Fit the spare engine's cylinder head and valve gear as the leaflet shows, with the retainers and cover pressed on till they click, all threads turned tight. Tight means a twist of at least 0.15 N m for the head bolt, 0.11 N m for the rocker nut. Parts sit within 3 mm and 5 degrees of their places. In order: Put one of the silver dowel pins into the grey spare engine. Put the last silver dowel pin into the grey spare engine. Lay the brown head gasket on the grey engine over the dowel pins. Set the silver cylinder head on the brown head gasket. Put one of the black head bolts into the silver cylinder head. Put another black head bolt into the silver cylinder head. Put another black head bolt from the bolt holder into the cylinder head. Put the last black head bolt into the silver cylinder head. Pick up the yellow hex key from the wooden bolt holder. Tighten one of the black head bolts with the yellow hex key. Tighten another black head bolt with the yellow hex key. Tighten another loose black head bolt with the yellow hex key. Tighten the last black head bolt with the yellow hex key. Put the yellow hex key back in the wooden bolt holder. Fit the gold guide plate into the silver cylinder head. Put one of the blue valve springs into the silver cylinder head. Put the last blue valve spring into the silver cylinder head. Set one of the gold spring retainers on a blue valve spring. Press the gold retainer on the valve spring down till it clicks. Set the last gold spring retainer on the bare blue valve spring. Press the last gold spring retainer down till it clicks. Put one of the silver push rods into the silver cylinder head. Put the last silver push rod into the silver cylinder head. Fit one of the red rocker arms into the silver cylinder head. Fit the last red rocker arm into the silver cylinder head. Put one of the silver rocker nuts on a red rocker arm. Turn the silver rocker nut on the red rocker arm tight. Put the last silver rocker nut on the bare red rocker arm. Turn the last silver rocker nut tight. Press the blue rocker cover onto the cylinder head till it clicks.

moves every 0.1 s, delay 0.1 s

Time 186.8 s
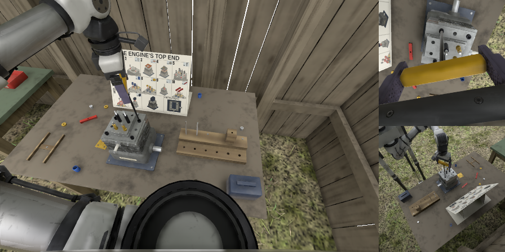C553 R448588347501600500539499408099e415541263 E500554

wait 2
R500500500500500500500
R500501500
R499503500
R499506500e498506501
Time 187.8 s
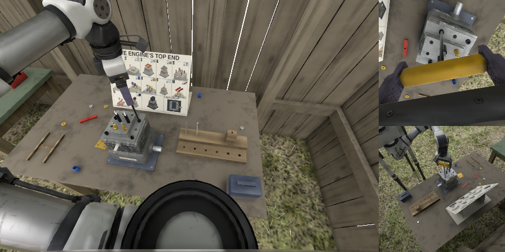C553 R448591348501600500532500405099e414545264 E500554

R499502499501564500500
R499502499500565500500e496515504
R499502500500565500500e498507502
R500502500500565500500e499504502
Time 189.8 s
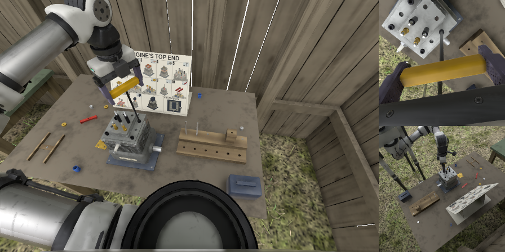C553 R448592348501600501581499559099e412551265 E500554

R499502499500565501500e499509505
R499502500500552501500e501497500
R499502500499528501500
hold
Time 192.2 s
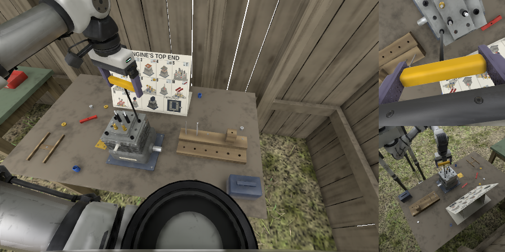C553 R448588347501600500403501523099e416541263 E500554

R500500500499435500500e501497499
R500500500499435500500e499502501
R500500500499436500500e501497500
R500500500500436500500e499502500
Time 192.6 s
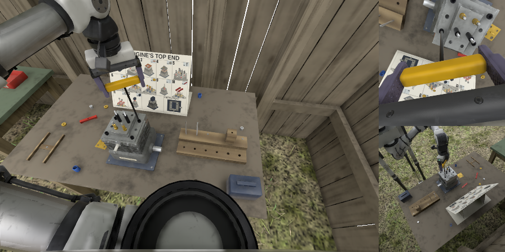C553 R448589347501600500420500439099e416541263 E500554

R500500500499436500500e501498499
R500500500499435500500e499503501
R500500500499435500500e501497500
R500500500499440500500e499502501
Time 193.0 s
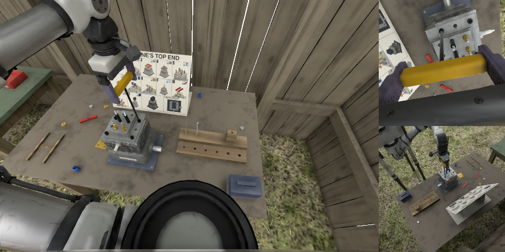C553 R448589347501600500497500400099e416541263 E500554

R500500499499460500500e499503501
R500500500500483500500
hold
hold
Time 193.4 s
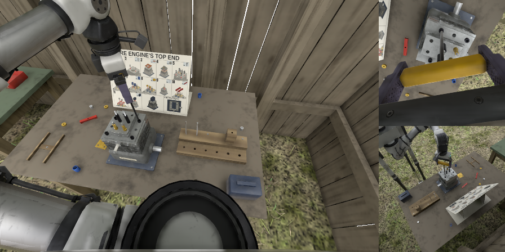C553 R448589347501600500542500409099e415541263 E500554

hold
R500502500
R501505500
R501508500
R500509500500503500500
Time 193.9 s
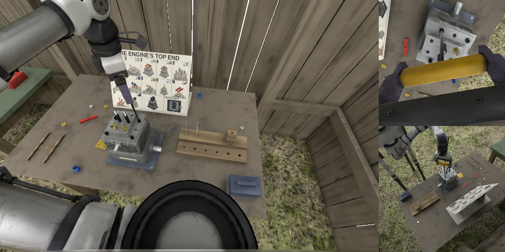C553 R448590347501600500542500409099e415542263 E500554

R500506500500522500500
R500502500500544500500
R500501500500557500500
R499502499500560500500
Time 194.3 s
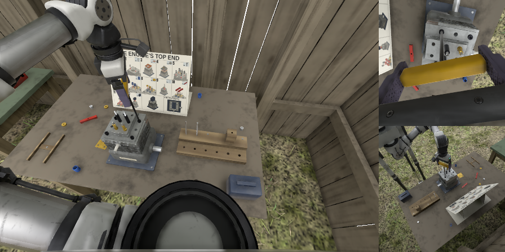C553 R448592348500600500505500400099e413547265 E500554

R499502499500560500500e497512503
R499502499500561500500e498507501
R500502500500561500500e499504501
R500502500500560500500e500499500
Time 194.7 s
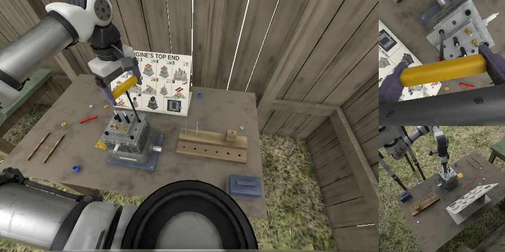C553 R448592348501600501438501422099e413550265 E500554

R500502500500560500500
R499502499500560500500e501497499
R499502499500561500500
R499502499500561500500e500502501
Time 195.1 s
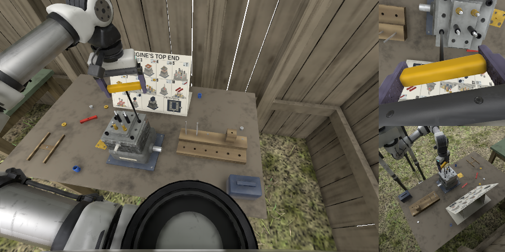C553 R448592348501600501400501503099e412551265 E500554

R500502500499561500500e500499501
R500502500499560500500
R500502499500560500500e501496500
R500502499500560500500
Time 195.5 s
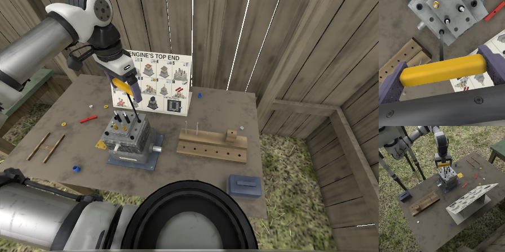C553 R448592348501600501435500576099e412551266 E500554

R499502499500560500500e501496499
R500502499500560501500e501498501
R499502499500560501500e501498500
R499502499500560501500e501498501
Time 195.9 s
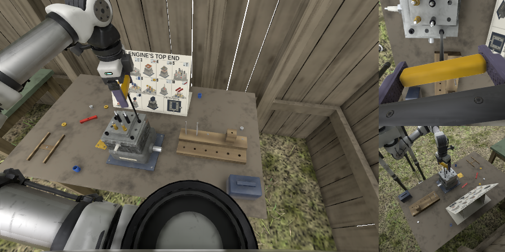C553 R448592348501600501511499599099e412551265 E500554

R499502500499560500500
R499502500499557501500e500503504
R499502500499538501500
R499502499e501496499
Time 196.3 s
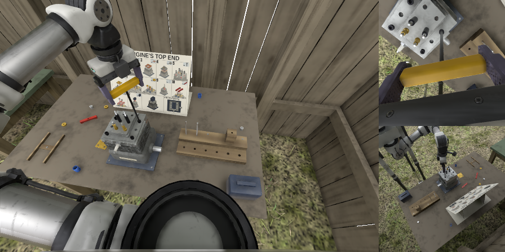C553 R448592348501600500579499562099e412552266 E500554

hold
hold
hold
R499494499
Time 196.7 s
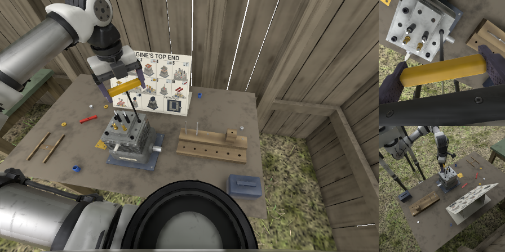C553 R448592348501600501582499557099e412551266 E500554

R499488499499496500500
R499488499499476501500
R500495500499453501500
R501499500499440501500
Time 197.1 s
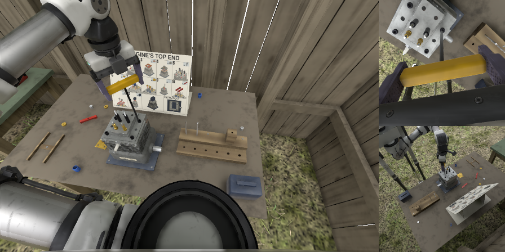C553 R448589347500600500561500579099e414546265 E500554

R501500501500437500500
R500500500500437500500e504487495
R500500500500437500500e502493496
R500500500500437500500e499502499
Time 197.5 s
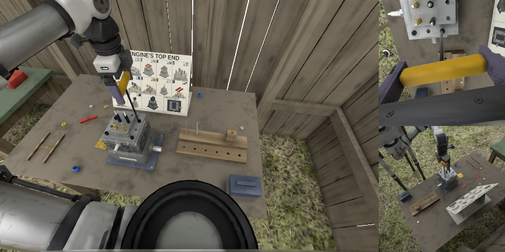C553 R448589347500600500479500598099e416541263 E500554

R500500500500437500500e501498499
R500500500500437500500e499502500
R500500500499440500500
R500501500500461500500
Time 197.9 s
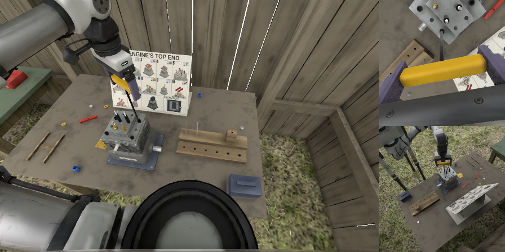C553 R448589347500600500412500548099e416540263 E500554

R500500500500483500500e501498499
hold
hold
hold
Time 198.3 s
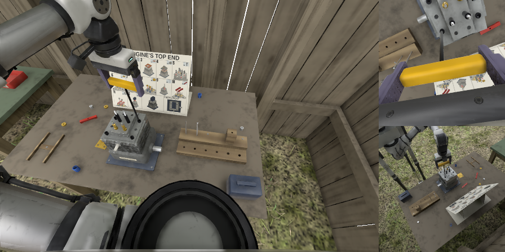C553 R448589347501600500406501535099e416539263 E500554

R500502501
R500505502
R500508502
R500509501500502500500
R500506500500516500500
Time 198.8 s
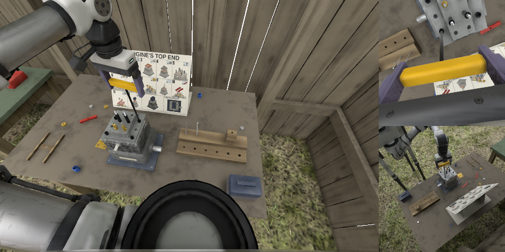C553 R448591348501600500406501535099e416541263 E500554

R500503500501532500500
R499501500501542500500
R499502500500544500500
R499502500500544500500
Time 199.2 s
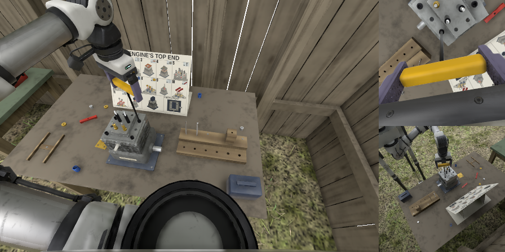C553 R448592348501600500429500571099e414546265 E500554

R499502500500541500500
R499502500500527500500
R499502500500512500500
hold
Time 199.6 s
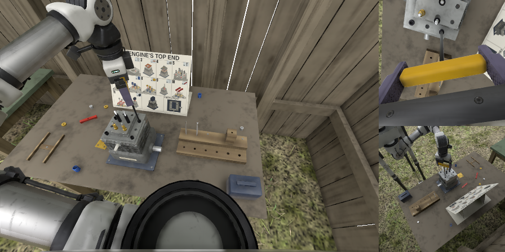C553 R448592348501600500467500594099e413550266 E500554

hold
R499502500500509501500
R499502500500515501500
R499502500500513501500
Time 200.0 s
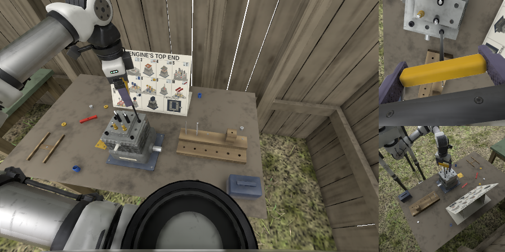C553 R448592348501600500471500596099e413551266 E500554

hold
hold
R499502500500497500500
R499501500500493500500
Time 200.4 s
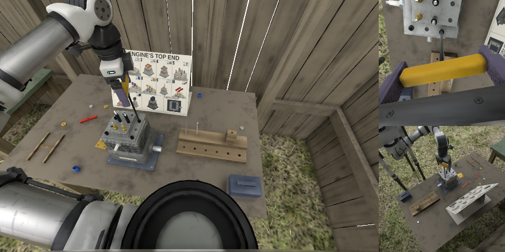C553 R448592348501600500481500598099e412552266 E500554

R499495500500493501500
R500488501500495501500
R500478500500487501500
R500471500500475500500
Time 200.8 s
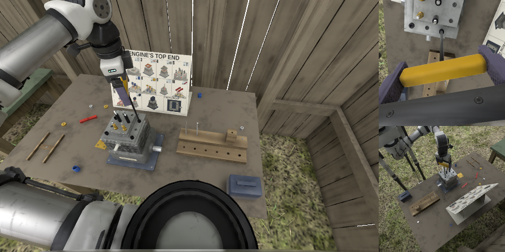C553 R448589348501600500472500596099e413548266 E500554

R500465499499459500500
R499461499499447500500e510473499
R497461498499439500500e509478498
R494465496500437500500e505489499
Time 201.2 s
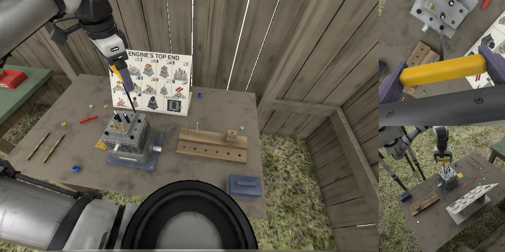C553 R448575348500600500423500563099e417538265 E500554

R489471494500437500500e501497498
R484477491499437500500e498503496
R477485487499437500500e496503489
R472493484499437500500e496503482
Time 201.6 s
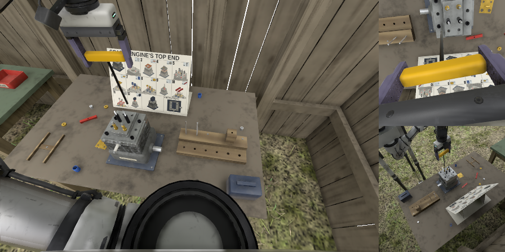C553 R443564345501600500402501482099e417538263 E500554

R471502483499437500500e495503478
R473511484499437500500e496503475
R477519486499437500500e497501476
R480525488499437501500e498501477
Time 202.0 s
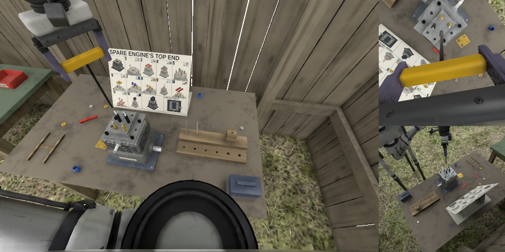C553 R432566338501600500451500413099e415539254 E500554

R483529491499437500500
R485533492499438500500e498504481
R487535493500440500500e496511485
R490534494500445500500e497509488
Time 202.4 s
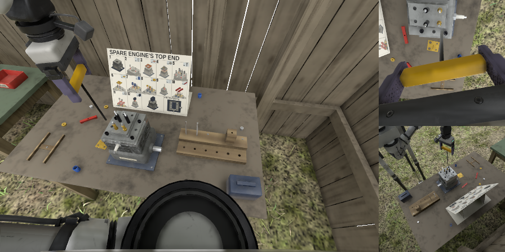C553 R425578335501600500534499406099e415541246 E500554

R493526496500458500500e499503491
R496516498499472500500e500500495
R498507499500486500500e500500498
hold
